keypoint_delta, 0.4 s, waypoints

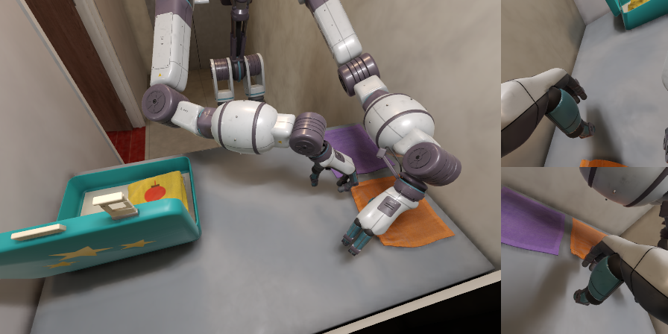R 264 604 447, -1 100 1, 100 1 -8, 63, tips 21 16 154, 30 100 155, 6 100 155. L 311 603 273, 1 100 0, 73 0 68, 64, tips 22 -16 154, 30 -100 155, 6 -101 155. Base. Camera 690, 1 76 65, 100 -2 0

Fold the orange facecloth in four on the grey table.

R569501513506501487497500509t500499500i500499500m500499499 L565501517498500493499500509t500498500i500503499m500502499 B500500500
